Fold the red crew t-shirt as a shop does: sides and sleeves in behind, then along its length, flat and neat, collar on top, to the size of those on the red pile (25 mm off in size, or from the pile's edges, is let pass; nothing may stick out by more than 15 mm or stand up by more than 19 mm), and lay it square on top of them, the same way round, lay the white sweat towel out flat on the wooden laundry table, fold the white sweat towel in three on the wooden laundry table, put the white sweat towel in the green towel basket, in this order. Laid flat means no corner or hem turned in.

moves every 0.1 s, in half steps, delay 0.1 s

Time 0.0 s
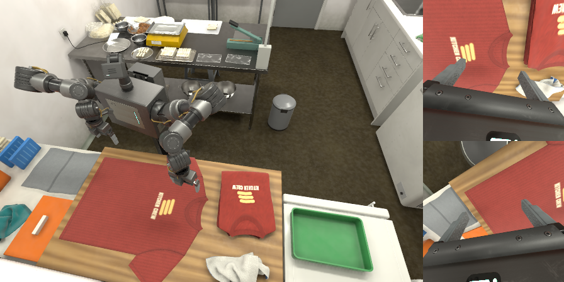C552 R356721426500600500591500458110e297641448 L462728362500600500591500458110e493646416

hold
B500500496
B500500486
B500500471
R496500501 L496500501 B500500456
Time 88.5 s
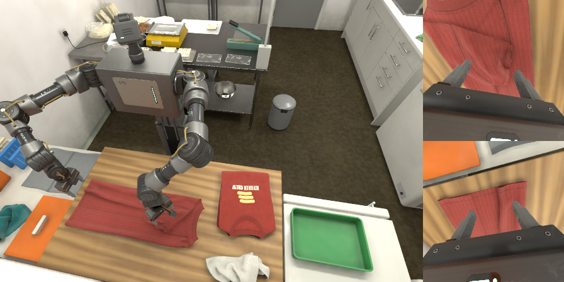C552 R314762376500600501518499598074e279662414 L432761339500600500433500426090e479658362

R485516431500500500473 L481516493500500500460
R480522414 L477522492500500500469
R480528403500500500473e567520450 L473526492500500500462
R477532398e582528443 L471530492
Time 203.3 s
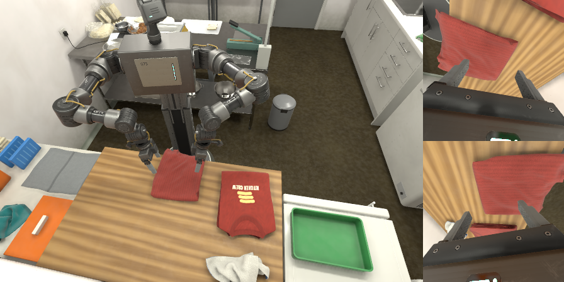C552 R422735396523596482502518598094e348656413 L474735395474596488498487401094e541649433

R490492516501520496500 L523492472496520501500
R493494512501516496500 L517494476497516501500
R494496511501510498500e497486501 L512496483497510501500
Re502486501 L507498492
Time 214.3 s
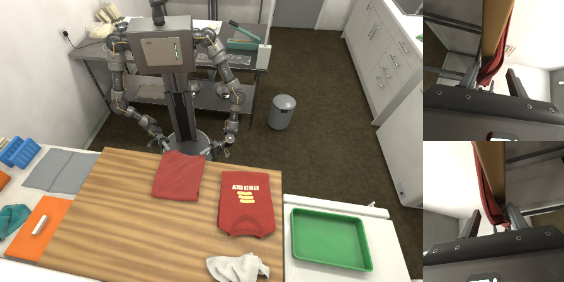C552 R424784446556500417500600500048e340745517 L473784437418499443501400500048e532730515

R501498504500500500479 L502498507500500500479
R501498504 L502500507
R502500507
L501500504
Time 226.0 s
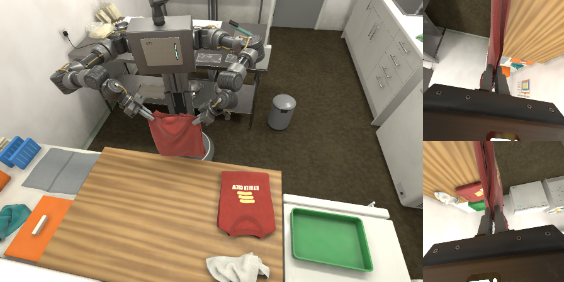C552 R422694436569571485518503598006e318659469 L471694428430571511481497402007e541635485

hold
hold
hold
hold
hold
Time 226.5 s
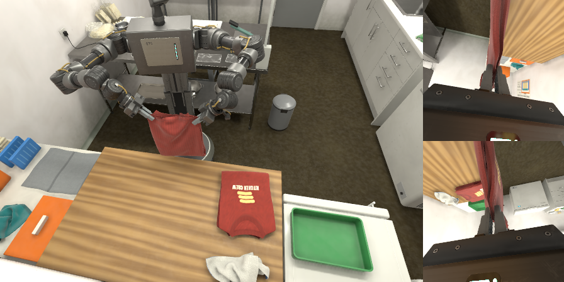C552 R422694436569571485518503598006e318659469 L471694428430571511481497402007e541635485

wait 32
R498496506 L500496506
R496492511 L498492512
R492488516502498501500e492486505 L495488519500498500500
R490486522e485486505 L490486526
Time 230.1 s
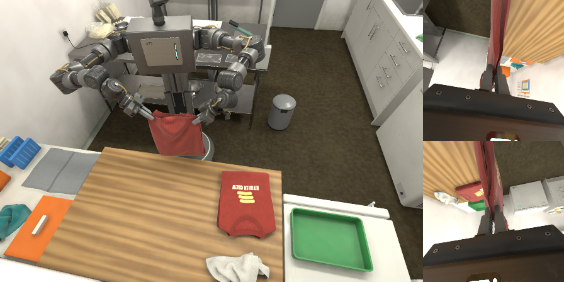C552 R421693437569571485518503598006e318659469 L471693429430571511481497402007e542635486

R490482528503496499500e484484509 L490482533503496499500
R488480534503496499500e481488510 L488480538
R485476537503494499500e479486511 L486476544504496499500
R482474543504494501500e480486510 L484474551504496499500
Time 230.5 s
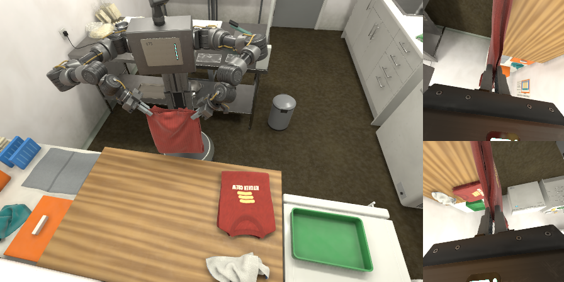C552 R419690442570571487516502599006e315656471 L469690435430571510484497401007e546635489

R482470544504494501500 L483470553504494501500
R482472544504496499500 L482472555502494501500
R484472545503494499500 L485474554504496499500
R484474545504494499500 L484472551504496499500
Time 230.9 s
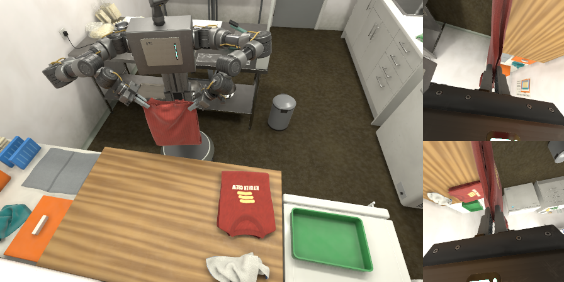C552 R416685450570571491513500599006e311653473 L466685445430571508487499401007e552635494

R482472544504494499500 L484472551504496499500
R480472544504494499500 L483472553504494501500e518488526
R482472544 L483472553e517488523
R484472545502494501500 L483472553504496501500
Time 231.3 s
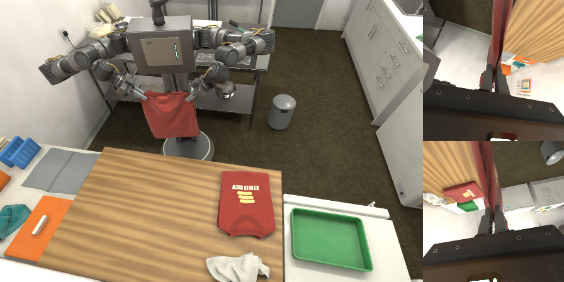C552 R412679459570571495509498600006e307650476 L462679455430571508491502400007e556633499

R484472545504494501500 L483472553504496499500
R482472544504494499500 L484474551504494499500
R482474544504494499500 L484472551503494499500
R482472544503494499500 L484472551503494499500
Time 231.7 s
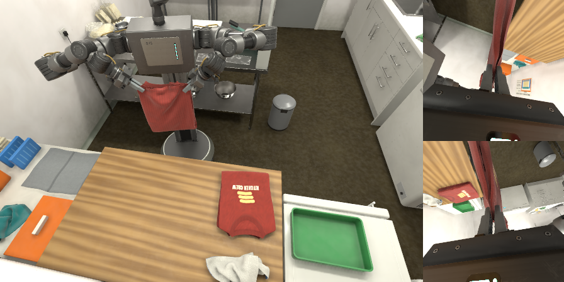C552 R409674468570571499506496600006e303647479 L459674466430571507494504400007e559632502

R482472544504494499500 L483472553504496499500
R481472546504494499500 L483472553504496501500
R482472544504494499500 L483472553504496501500
R484472543503494499500 L484474551504494501500
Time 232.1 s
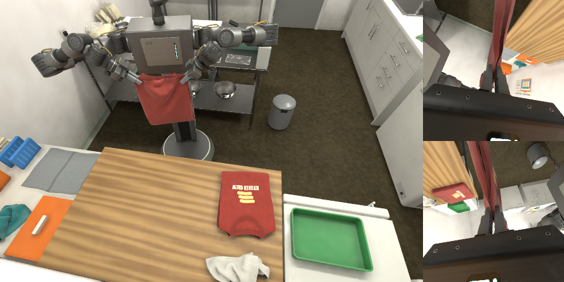C552 R405669477571571503502494600006e299644482 L455669476430571505498505400007e560630505

R486476539504494501500 L485476548e501480515
R485478535502494501500 L487478542503496499500
R487480529502496501500 L490480535
R489484524503496499500 L490484528502498501500
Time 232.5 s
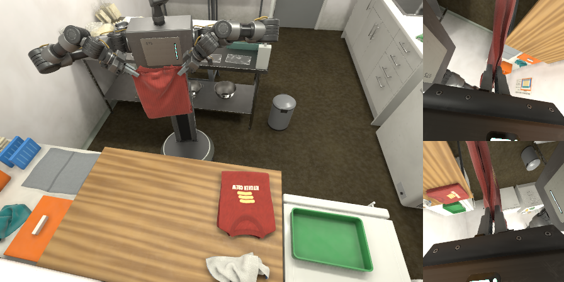C552 R402664485570571506499493600006e296641486 L452664486429571504501507400007e561626508

R493488519 L493488521502498501500
R495492513 L495492515502498501500
R498496506502498501500
R499498502
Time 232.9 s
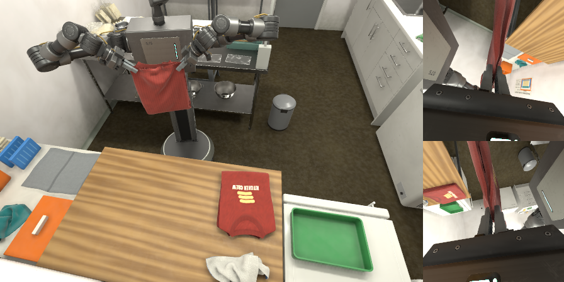C552 R400661489571570508497492600006e294640488 L451661490429571504503508400007e561624509

hold
hold
B500500502
B500500509
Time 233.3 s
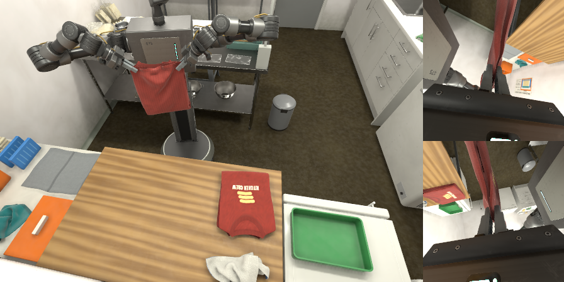C552 R400661489570571509497491600006e294640487 L451661491429571504503508400007e561624509

B500500520
B500500531
L506500502 B500500541
R506498502 B500500550
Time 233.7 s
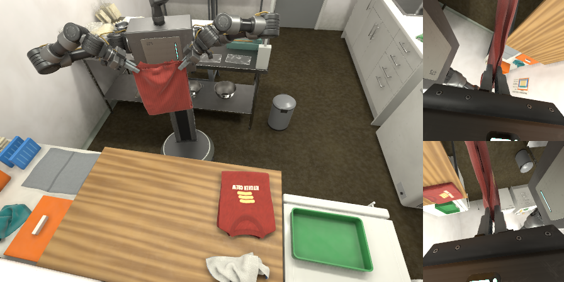C552 R404661488570570512492491599006e299640481 L454661492429571500507508401007e564624516

B500500559
L502498501500498500500 B500500566
R500500500 L501498503 B500500572
R502500501 B500500576
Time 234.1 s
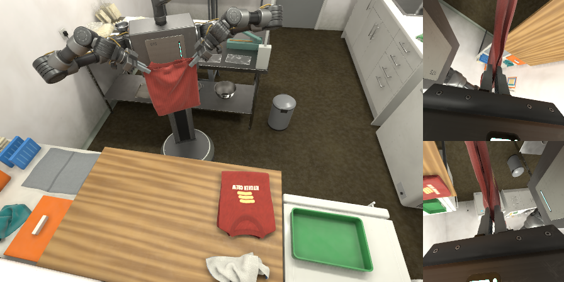C552 R419661486567571524476491597006e316640462 L468661499430571489524508403007e571624540

B500500581
B500500583
B500500583
B500500583
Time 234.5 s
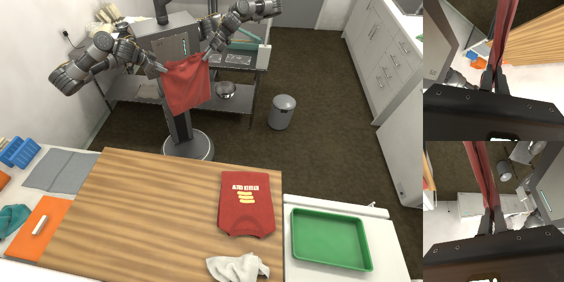C552 R439661488560571538454491588006e345640441 L484661511435571473546508411007e575624575

B500500582
B500500578
B500500573
B500500568
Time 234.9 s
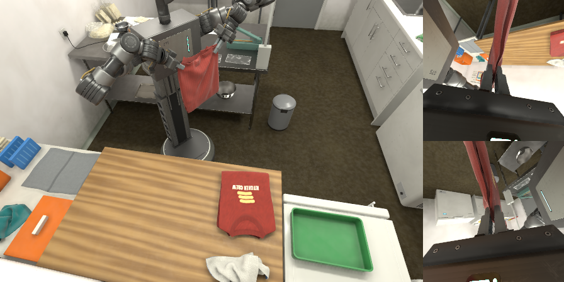C552 R460661494549571551435491575006e378640426 L498661527443571458565508425007e571624611

B500500560
B500500553
B500500543
R496500499 B500500534
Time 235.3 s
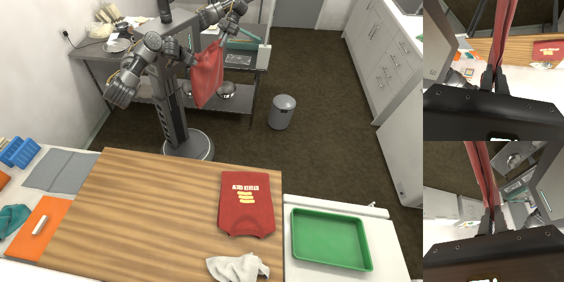C552 R474661502539571559422491562006e406640421 L505661542451571449578508437007e562624637

L499500497 B500500523
B500500512
R497498497 L498500495 B502500504
B507500500
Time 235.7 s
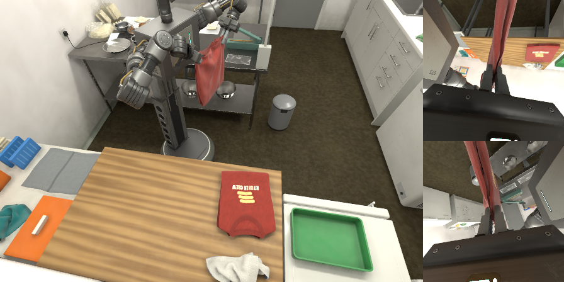C552 R479661506535571562418491557006e417640420 L507661548455571445582508443007e557624647

B514500499
L505500498 B522500499
R508502496500500500500 B530500500
B537500500
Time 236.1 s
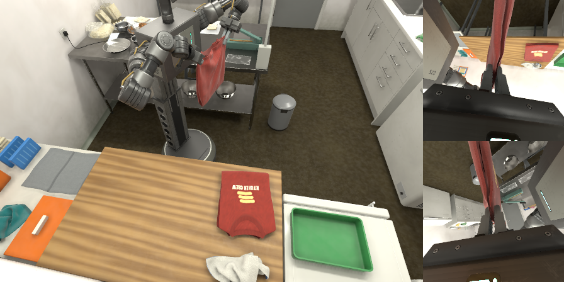C552 R482660503535571562418491557006e421640417 L510661545455571445582508443007e562624644

B544500500
B550500500
L501500498 B555500500
B561500500
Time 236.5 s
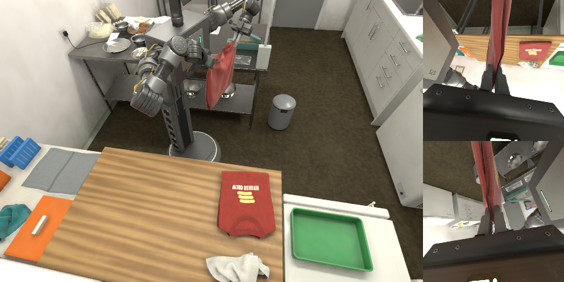C552 R497661493535571561418491557006e435640407 L525661535455571445582508443007e576624634

B564500500
B569500500
B571500500
B574500500
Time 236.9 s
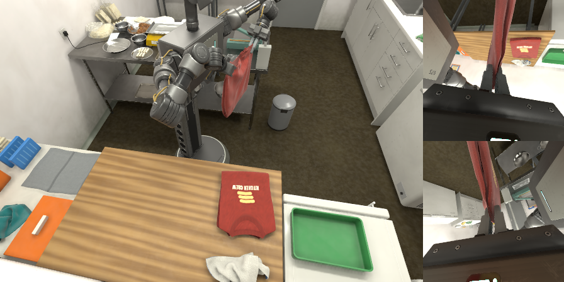C552 R519661478535571561418491557006e457640392 L547661520455571445582508443007e598624619

B575500500
B575500500
B575500500
B574500500
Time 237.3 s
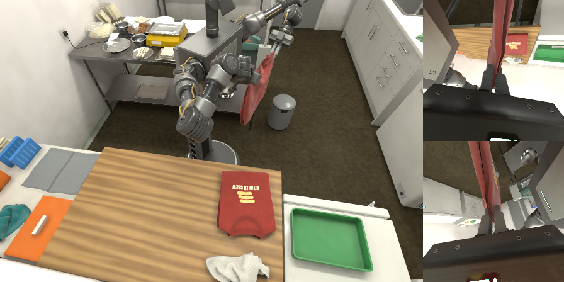C552 R545661460535571562418491557006e483640375 L573661502455571445582508443007e623624602

B571500500
L497498501500500500500 B569500500
B566500500
B560500500
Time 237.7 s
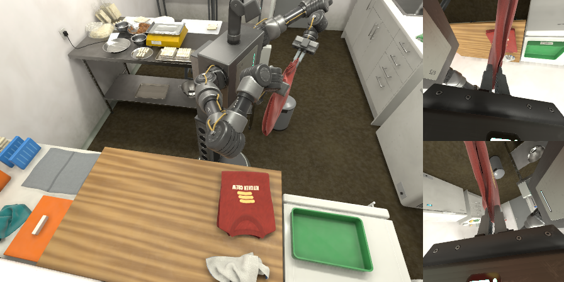C552 R570661443535571562418491557006e508640358 L598661485455571445582508443007e648624585

B555500500
B549500500
B544500500
B537500500
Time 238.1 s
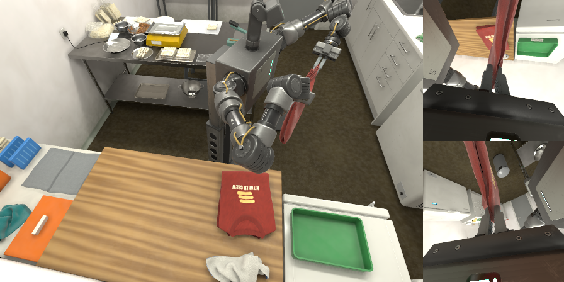C552 R589661430535571562418491557006e527640344 L618661472455571445582509443007e668624571

B529500500
B522500500
B514500500
B507500500
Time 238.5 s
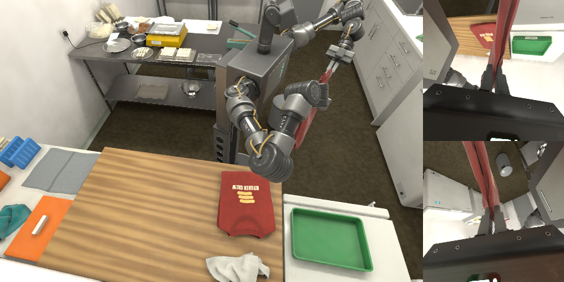C552 R600661422535571562418491557006e538640337 L629661464455571446582509443007e679624564

B502500497
B500500489
B500500478
R499500497 B500500468
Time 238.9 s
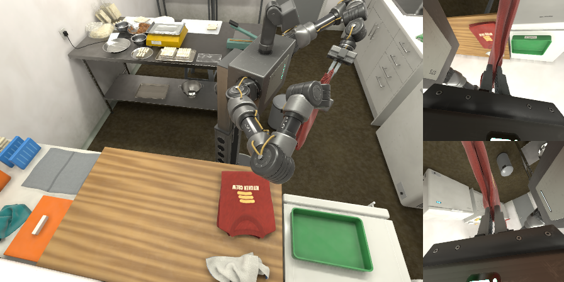C552 R600661422536571561419491558006e538640336 L629661463454571446581508442007e681624561

B500500459
R498500495 B500500451
B500500443
B500500436
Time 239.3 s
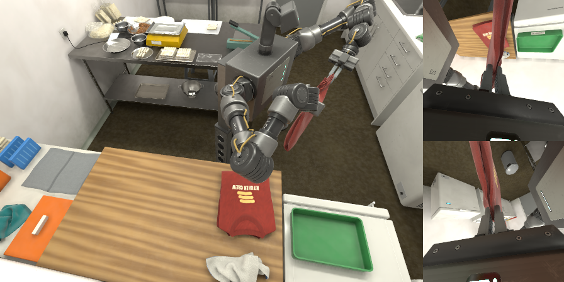C552 R592661415542571557426491566006e520640338 L626661453449571451574508434007e688624546

L498500499 B500500430
L498500499500502500500 B500500424
R498500499 B500500421
R496500499500502500500 B500500418
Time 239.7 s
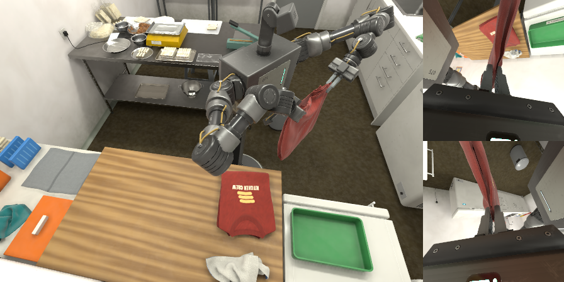C552 R576661408553571547440491580006e490640346 L617661438440571463560508420007e696624516

B500500416
B500500414
B500500416
B500500417
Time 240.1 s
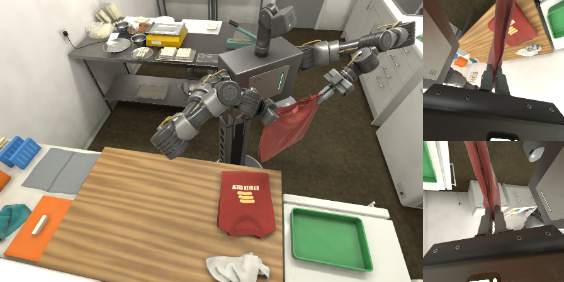C552 R555661403563571533462491592006e457640363 L602661422433571478538508408007e698624479

B500500419
B500500424
B500500430
B500500436
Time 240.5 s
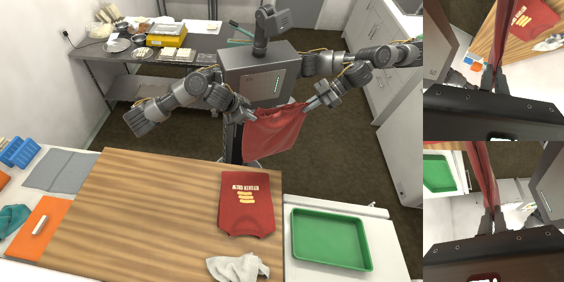C552 R534661403569571518484491598006e430640387 L584661411429571495516508402007e691624444

B500500444
B500500451
R504500499 B500500460
B500500469
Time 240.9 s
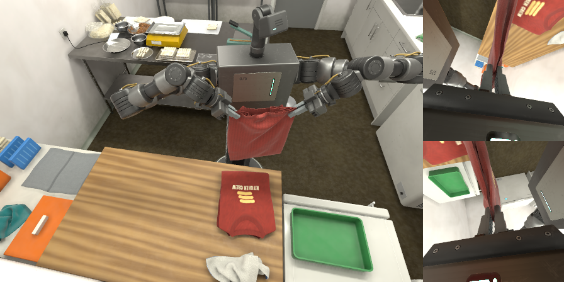C552 R519661406571571506501491600006e414640408 L570661406430571507499508400007e681624420

B500500479
B500500488
L504500501
hold
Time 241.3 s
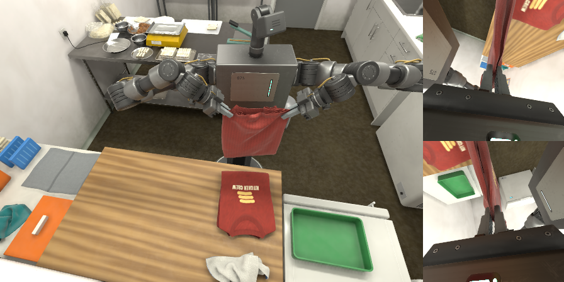C552 R514661408571571501508491599006e409640417 L564661404430571511492508401007e675624411

hold
hold
hold
hold
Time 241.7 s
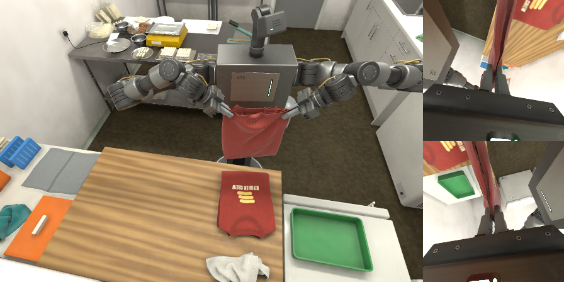C552 R514661408571571501508491599006e409640417 L565661404430571511492508401007e676624411

hold
hold
hold
hold
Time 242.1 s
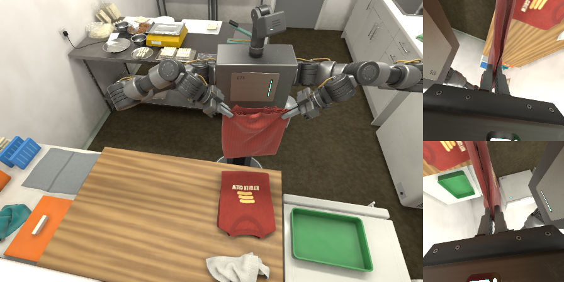C552 R514661408571571501508491599006e409640417 L565661404430571511492508401007e676624411

hold
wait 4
R500504500 L500504500
R500512500e500514500 L500512500e500514500
R500528500e500528500 L500528500e500528500
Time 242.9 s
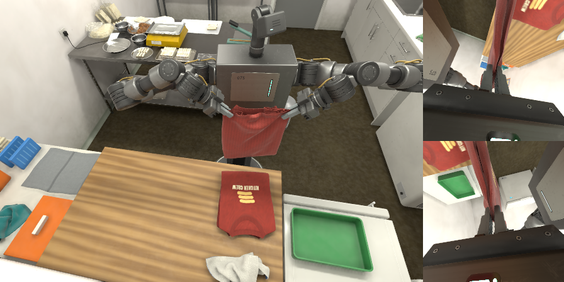C552 R514661408571571501508491599006e409640417 L565662404430571511492508401007e676624411

R500542500e500542500 L500542500e500542500
R500552500e498550499 L500552500e501548498
R500554500e498550499 L502554501e501550498
R500546500e497544501 L502546501e501546498
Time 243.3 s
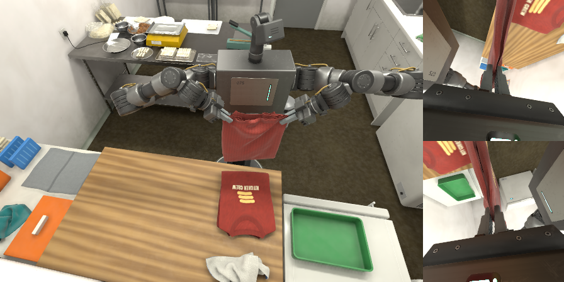C552 R514670408571571501508491599006e408648417 L565671404430571511492508401007e676632411

R500540500e499540502 L499540502e500540500
R499540502e500542500 L499540502e499540502
R499540502e500542500 L499540502e499542502
R500544500e500544500 L500544500e500546500
